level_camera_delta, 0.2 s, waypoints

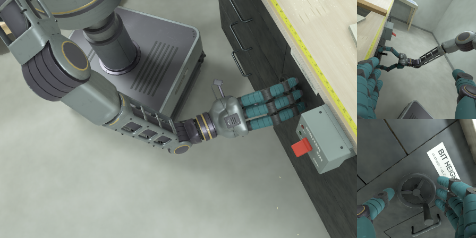R 142 1004 488, 94 0 34, 18 -84 -51, 120, tips 0 -79 232, 37 69 235, 0 69 235, -37 69 235. L -95 664 763, -1 42 -91, -90 -40 -17, 202, tips 0 120 232, 37 -117 234, 0 -117 234, -37 -117 234. Camera 1659, -16 91 39, 98 18 0

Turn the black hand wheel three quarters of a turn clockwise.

R505501502500500500490t500509500i500495500m500501500r500495500 L500500500500500500500
